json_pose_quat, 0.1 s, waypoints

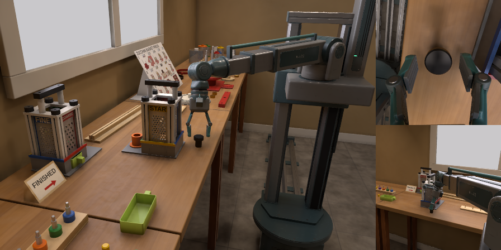R 529 -452 54, 25 7 -97, 25 -97 0, 56. Base. Camera 1564 -240 508, -90 -22 -37, -24 97 2
{"arm": {"position": [0.529, -0.452, 0.054], "rotation": [0.017, -0.983, -0.126, -0.131], "gripper": 0.056}, "base": [0.000, 0.000, 0.000]}

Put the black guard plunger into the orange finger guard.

{"arm": {"position": [0.529, -0.452, 0.047], "rotation": [0.016, -0.983, -0.128, -0.130], "gripper": 0.028}}
